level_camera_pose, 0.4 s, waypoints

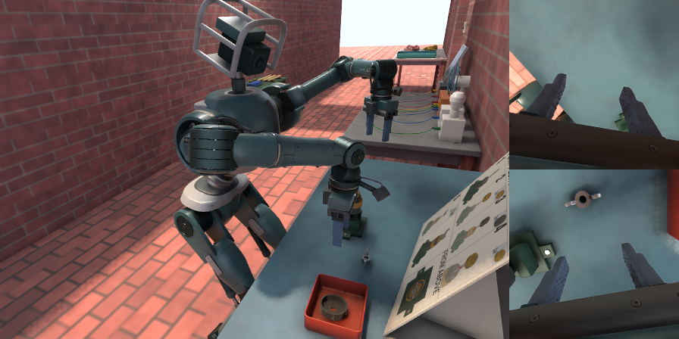R 186 471 649, 0 100 0, -44 0 -90, 69. L 392 356 1025, 0 100 -1, 34 -1 -94, 69. Base. Camera 544, -2 41 91, 100 5 0
R546618412500600500456500410069 L598589506500600499534499406069 B500500500

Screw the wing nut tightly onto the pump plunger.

R558624407500600500459500409069
